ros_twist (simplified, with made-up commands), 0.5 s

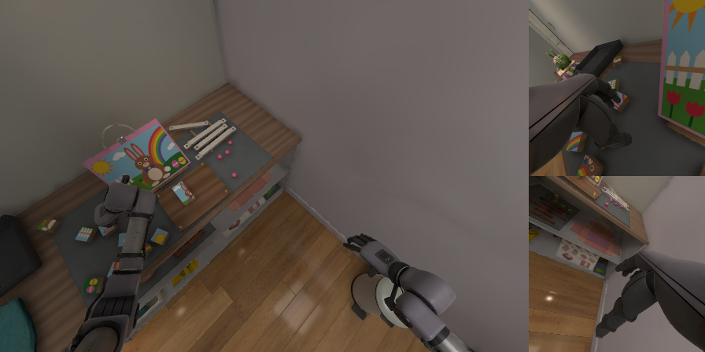R 260 -329 95, 0 0 -100, 86 52 0, 96, tips 15 -12 123, 26 105 124, 5 106 125, -16 106 122, -40 102 103. L 403 556 92, 3 7 -100, 28 -96 -6, 60, tips 15 -9 124, 24 -84 126, 5 -84 126, -11 -40 66, -27 -38 59. Base. Head 1 64. Camera 221 1 832, 43 1 -90, 2 -100 0

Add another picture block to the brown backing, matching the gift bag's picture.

right_twist: {linear: {x: 0.000, y: 0.000, z: 0.000}, angular: {x: 0.00, y: 0.00, z: 0.00}}
right_gripper: {position: 0.096}
right_thumb: {thumb_x: 0.000, thumb_y: 0.000, thumb_z: 0.000}
right_index: {index_x: 0.000, index_y: 0.000, index_z: 0.000}
right_middle: {middle_x: 0.000, middle_y: 0.000, middle_z: 0.000}
right_ring: {ring_x: 0.000, ring_y: 0.000, ring_z: 0.000}
right_little: {little_x: 0.000, little_y: 0.000, little_z: 0.000}
left_twist: {linear: {x: -0.068, y: 0.156, z: -0.040}, angular: {x: -0.13, y: 0.00, z: 0.79}}
left_gripper: {position: 0.060}
left_thumb: {thumb_x: 0.000, thumb_y: 0.000, thumb_z: 0.000}
left_index: {index_x: 0.000, index_y: 0.000, index_z: 0.000}
left_middle: {middle_x: 0.000, middle_y: 0.000, middle_z: 0.000}
left_ring: {ring_x: 0.000, ring_y: 0.000, ring_z: 0.000}
left_little: {little_x: 0.000, little_y: 0.000, little_z: 0.000}
cmd_vel: {linear: {x: 0.000, y: 0.000}, angular: {z: 0.000}}
head: {pan: 0.00, tilt: 0.00}
